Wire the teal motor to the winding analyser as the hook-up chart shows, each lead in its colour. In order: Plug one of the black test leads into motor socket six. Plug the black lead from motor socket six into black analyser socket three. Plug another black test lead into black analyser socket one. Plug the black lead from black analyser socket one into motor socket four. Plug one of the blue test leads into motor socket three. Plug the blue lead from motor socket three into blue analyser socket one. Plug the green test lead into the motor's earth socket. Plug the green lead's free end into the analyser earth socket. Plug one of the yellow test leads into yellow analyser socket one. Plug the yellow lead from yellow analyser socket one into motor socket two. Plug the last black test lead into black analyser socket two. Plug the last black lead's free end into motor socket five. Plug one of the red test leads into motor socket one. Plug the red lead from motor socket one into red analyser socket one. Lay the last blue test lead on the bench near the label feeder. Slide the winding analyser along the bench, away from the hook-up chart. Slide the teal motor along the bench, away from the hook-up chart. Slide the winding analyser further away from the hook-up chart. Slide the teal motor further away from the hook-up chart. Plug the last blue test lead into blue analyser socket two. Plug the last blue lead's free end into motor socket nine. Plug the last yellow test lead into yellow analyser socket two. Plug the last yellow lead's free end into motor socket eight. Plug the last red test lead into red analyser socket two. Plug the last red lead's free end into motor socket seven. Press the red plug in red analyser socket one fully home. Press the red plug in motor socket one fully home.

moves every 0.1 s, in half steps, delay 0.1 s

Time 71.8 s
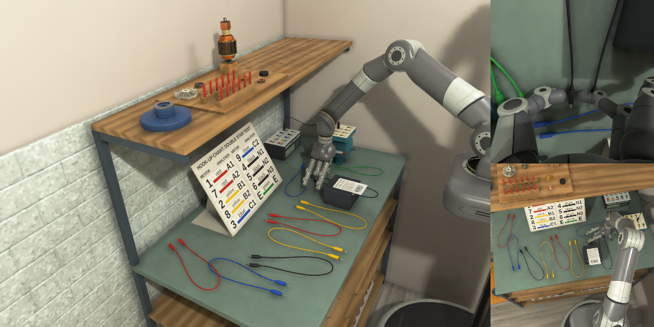C530 R573726609496600495447494416018t500477658i530624658m500519659r470625657e629586569

Rt500505500m500496501
Rt500504500m500497501
Rt500504500m500497501
R501508501t500504500m500496501
Rt500504500
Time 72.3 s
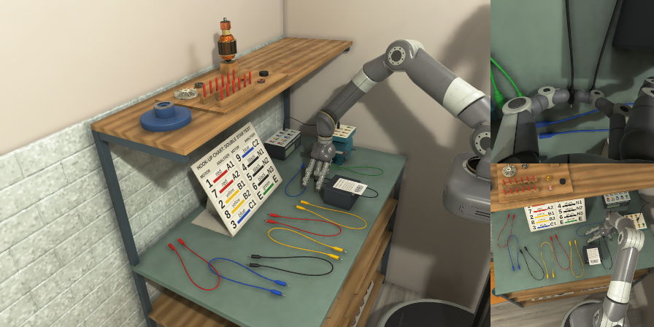C530 R573726608496600495447494416007t500484658i530624658m500513659r470625657e629586569

Rt500502498i500500499m500496498r500498501
Ri500499501r500496503
Rt500503498i500498502m500494497r500495504
Rr500496504
Ri500499501r500496503
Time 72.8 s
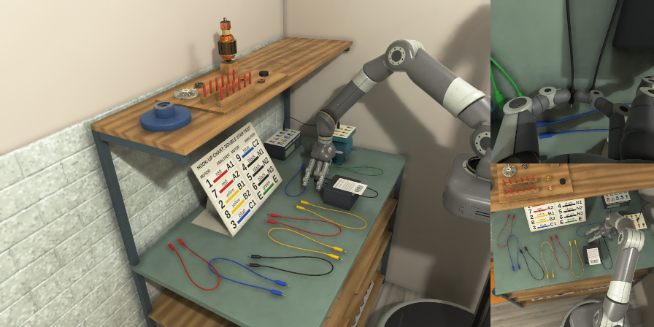C530 R573726609496600495447494415005t500485658i530621660m500513659r470621660e629586569

Rt500504498i500498501m500493497r500495504
hold
Rt500505498i500498501m500492497r500496503
R500492503504510499500t500505497i500494504m500491496
R498470507508522500500t500506497i500494505m500490496r500497502
